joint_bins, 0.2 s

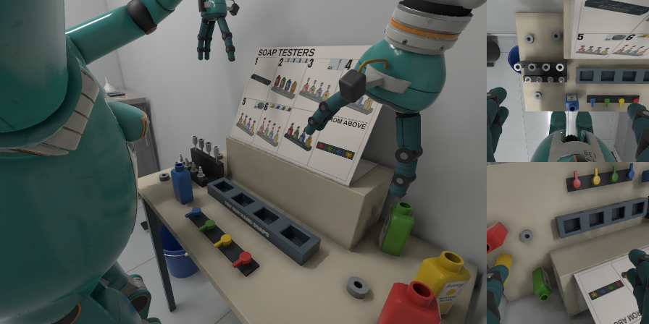R joints 65 116 -52 107 -52 77 106, 366 -427 297, 16 31 -94, 6 95 32, 126, tips 0 -75 146, 12 74 147, -12 74 147. L joints 115 41 -59 80 -72 113 -19, 437 46 419, 0 0 -100, 0 -100 0, 126, tips 0 75 145, 12 -74 147, -12 -74 147. Torso joints 480. Base. Camera 57 -564 427, 55 71 -44, 79 -62 0

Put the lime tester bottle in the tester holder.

150 110 103 123 118 130 124 255 128 128 128 128 128 128 128 128 128 127 128 128 127 128 128 127 255 128 128 128 128 128 128 128 128 128 128 128 128 128
